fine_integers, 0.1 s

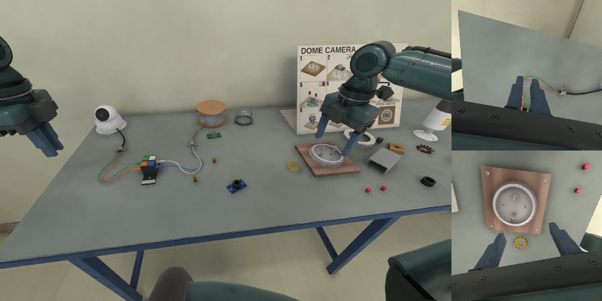R 428 -400 95, 1 1 -100, -98 -22 -1, 76. L 530 291 129, -1 1 -100, 99 -11 -1, 14. Base. Head -14 40. Camera 112 -21 400, 74 -19 -64, -24 -97 0
42834,-40023,9522,-24412,19620,8,7640,52993,29092,12872,-23339,-20867,48,1411,0,0,0,-2442,6980

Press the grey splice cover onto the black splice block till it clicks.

41580,-45884,9522,-24897,19131,-46,7640,53002,29097,12867,-23336,-20864,40,1411,-1,3,0,-2412,6955
